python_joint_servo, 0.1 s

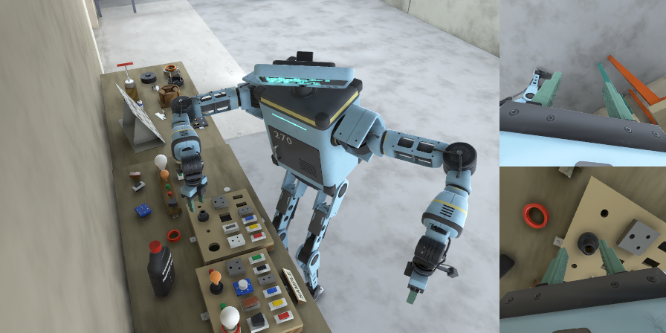R joints 101 37 -98 98 -96 80 -42, 489 -175 128, 1 0 -100, -97 -23 -1, 51. L joints 66 106 -80 99 96 -60 96, 249 646 107, 0 1 -100, 97 24 0, 68. Torso joints 480. Base. Camera 1151 802 1258, -55 -55 -63, -70 72 -2
right.servo_j([1.768, 0.641, -1.704, 1.702, -1.670, 1.390, -0.729])
right.gripper.move(0.051)
left.servo_j([1.148, 1.855, -1.393, 1.736, 1.680, -1.042, 1.683])
left.gripper.move(0.068)
torso.move(0.480)
base.move(0.000, 0.000, 0.000)

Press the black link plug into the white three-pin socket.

right.servo_j([1.775, 0.749, -1.732, 1.708, -1.668, 1.358, -0.611])
left.servo_j([1.149, 1.857, -1.391, 1.738, 1.680, -1.043, 1.683])
torso.move(0.479)
